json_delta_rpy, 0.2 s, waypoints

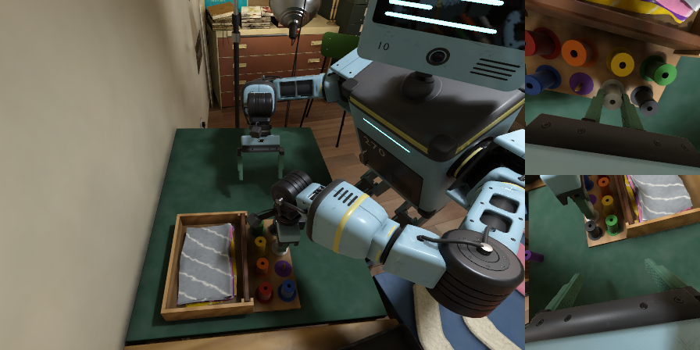R 491 -128 101, 20 53 -83, 93 -36 0, 110. L 524 70 41, 0 0 -100, -37 -93 0, 29. Base. Camera 760 344 643, -36 -61 -70, -89 45 6

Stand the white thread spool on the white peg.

{"left": {"position": {"x": 0.0, "y": 0.0, "z": 0.2}, "rotation": {"roll": 0.0, "pitch": -0.1, "yaw": 0.0}, "grip": 0.40}, "base": {"forward": 0.1, "left": -0.2, "turn_left": 0.0}}
